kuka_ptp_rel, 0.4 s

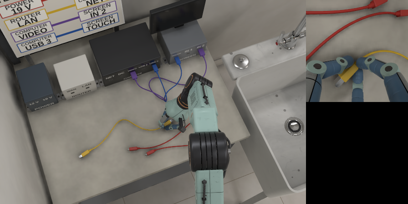R joints 28 35 88 33 68 -79, 462 -133 18, -3 50 -87, 84 48 25, 9, tips 0 -15 146, 7 3 146, -12 8 147. Torso joints 182. Base. Camera 83 145 1454, 31 -18 -93, -48 -88 1

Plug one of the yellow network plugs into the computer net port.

GRIP(29.8)
SET_thumb({thumb_x 0.0, thumb_y -10.3, thumb_z 0.8})
SET_index({index_x 10.4, index_y 7.0, index_z 0.2})
SET_middle({middle_x -7.2, middle_y 3.6, middle_z 0.5})
